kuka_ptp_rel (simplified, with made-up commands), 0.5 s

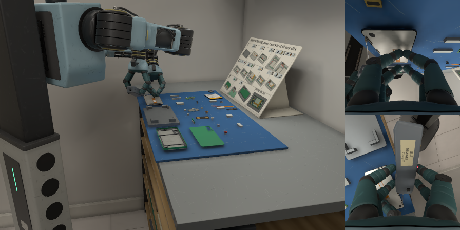R joints 79 6 -89 83 91 -98 -45, 391 26 73, -22 -11 -97, -53 85 2, 32, tips 19 -19 130, 19 29 131, -19 32 133, -19 -21 131. L joints 67 15 -73 52 -74 88 -7, 499 20 42, -40 -50 -76, 77 -63 1, 0, tips 18 8 130, 19 -6 129, -19 -8 131, -19 9 131. Torso joints 710. Base. Camera -466 -881 401, 72 60 -33, 64 -77 -1

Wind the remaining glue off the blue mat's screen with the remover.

R: GRIP(16.8)
L: GRIP(1.9)
